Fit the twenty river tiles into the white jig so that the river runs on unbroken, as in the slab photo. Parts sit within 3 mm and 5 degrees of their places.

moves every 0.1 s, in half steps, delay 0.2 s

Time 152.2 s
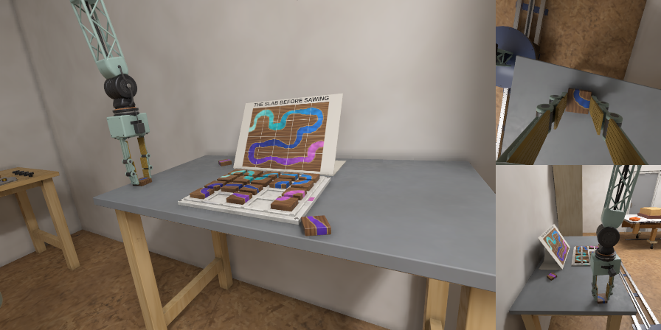C515 R385564489500600500542500591051e367366463

R502482498
R504462496
R517450489
R533452482
R550462470
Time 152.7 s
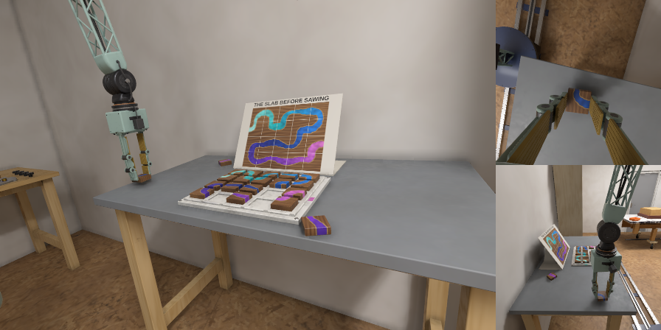C515 R386557488500600500542499591050e365361457

R567472461500502500500
R582488454498504500500
R586496448
R590502447498502496500
R590500445498502496500
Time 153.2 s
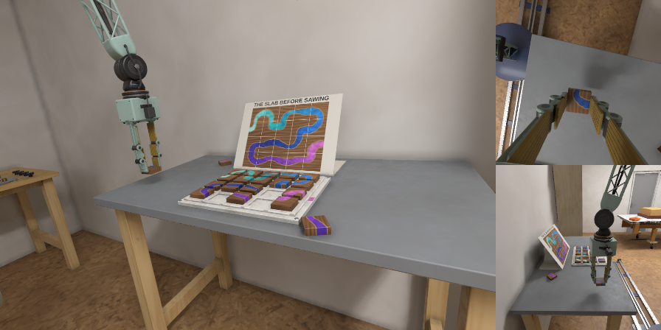C515 R405551478498600501544500590050e376357444

R590500445498502496500
R590500447
R590502447498502496500
R590502447
R590502445496502496500
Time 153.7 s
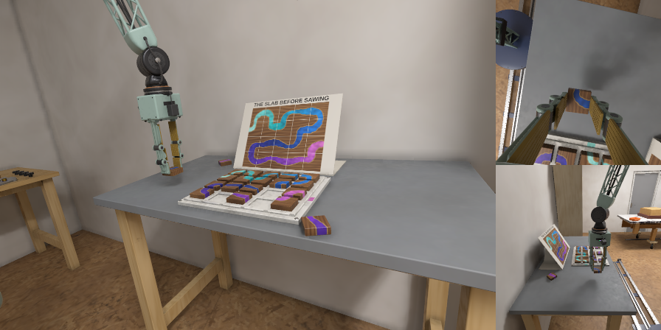C515 R430551463498600501545500589050e391360432

R590500445
R590500447496502496500
R588500447498504498500
R590502447
R590502447498502496500
